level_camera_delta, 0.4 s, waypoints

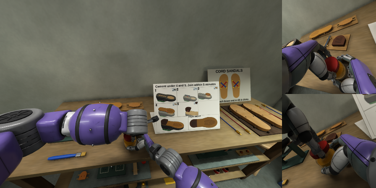R -55 475 296, -89 44 12, 14 0 99, 56, tips 15 10 124, 24 82 126, 6 82 126, -10 43 56. L -58 420 296, 1 100 0, 57 0 -82, 49, tips 15 -14 124, 25 -78 125, 6 -78 125, -10 -43 56. Base. Camera 506, 0 52 85, 100 0 0

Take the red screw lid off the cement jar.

R500500500500500500486t504547485i497473494m499475493r500500500 L500497500500451501485t505454484i497525494m500524492r500501500 B500500500
